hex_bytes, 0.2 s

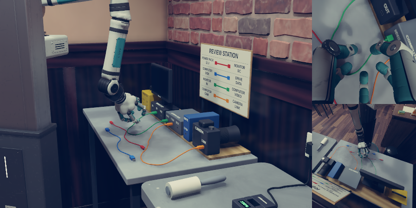R -95 454 1606, 42 67 61, 69 20 -69, 48, tips 0 -32 147, 30 -10 147, 19 26 147, -19 26 147, -31 -10 147. Base. Camera 550, 0 24 97, 100 1 0

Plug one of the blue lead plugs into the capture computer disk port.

77374E7A993E7726B8B27800800800800800800800800800800800800800800800800800800
